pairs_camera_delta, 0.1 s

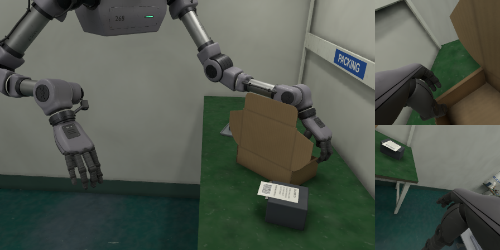R -271 124 864, -2 92 39, 70 29 -66, 96, tips 15 -12 123, 26 105 124, 5 106 125, -16 106 122, -40 102 103. L 444 110 1151, -2 92 39, -63 -32 71, 39, tips 15 -20 124, 23 -74 125, 5 -74 125, -11 -40 66, -27 -38 60. Base. Camera 1434, 2 -92 -39

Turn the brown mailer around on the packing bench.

R: position x=+0 y=+0 z=+0 | L: position x=-1 y=+27 z=+10 rotation rx=-0.1 ry=+0.0 rz=-0.1 grip=-9 thumb thumb_x=+0 thumb_y=-4 thumb_z=+0 index index_x=+0 index_y=+5 index_z=+0 middle middle_x=+0 middle_y=+4 middle_z=+0 ring ring_x=+0 ring_y=+0 ring_z=-1 little little_x=+0 little_y=-1 little_z=-1 | base forward=+0 left=+0 turn_left=+0.0
